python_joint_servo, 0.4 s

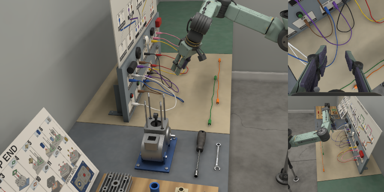R joints 18 110 -81 102 87 -106 117, 704 226 172, 38 -24 -89, -57 -82 -1, 43. Torso joints 611. Base. Camera 513 1501 812, 24 -82 -52, -97 -23 -8
arm.servo_j([0.312, 1.911, -1.418, 1.787, 1.515, -1.858, 2.042])
arm.gripper.move(0.043)
torso.move(0.611)
base.move(0.000, 0.000, 0.000)

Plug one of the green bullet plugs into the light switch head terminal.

arm.servo_j([0.642, 1.887, -1.372, 2.024, 1.791, -1.791, 2.482])
arm.gripper.move(0.044)
